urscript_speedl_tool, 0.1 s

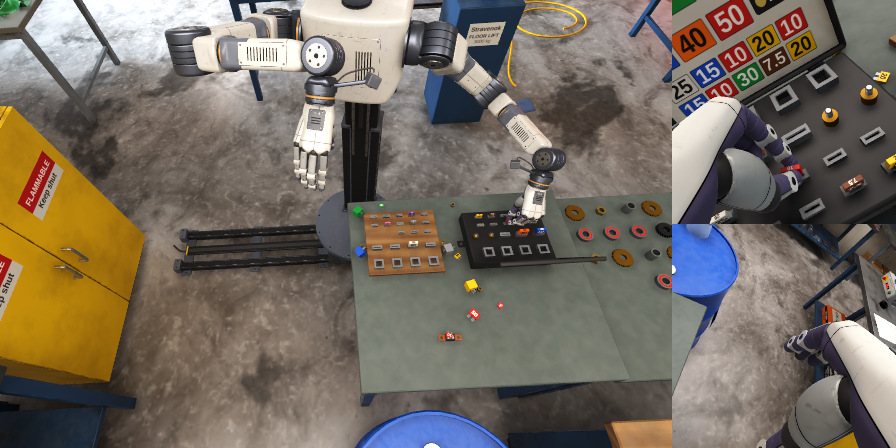R -50 639 526, 0 100 0, -22 0 -98, 96, tips 15 -12 123, 21 106 124, 4 106 125, -13 107 122, -28 104 102. L 536 1062 621, -26 97 2, 4 -2 100, 0, tips 16 -40 124, 18 -55 126, 7 -45 63, -10 -43 55, -22 -42 50. Base. Camera 2019, -3 86 50, 100 4 0

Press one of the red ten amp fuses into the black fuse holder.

speedl(in_tool([0.000, 0.000, 0.000, 0.00, 0.00, 0.00]), a=5) # right
rq_move(0) # right
set_thumb([0.000, 0.000, 0.000]) # right
set_index([0.000, 0.000, 0.000]) # right
set_middle([0.000, 0.000, 0.000]) # right
set_ring([0.000, 0.000, 0.000]) # right
set_little([0.000, 0.000, 0.000]) # right
speedl(in_tool([0.000, 0.000, 0.000, 0.00, 0.00, 0.00]), a=5) # left
rq_move(255) # left
set_thumb([0.000, 0.000, 0.000]) # left
set_index([0.000, 0.000, 0.000]) # left
set_middle([0.000, 0.000, 0.000]) # left
set_ring([0.000, 0.000, 0.000]) # left
set_little([0.000, 0.000, 0.000]) # left
set_base([0.000, 0.000, 0.00])
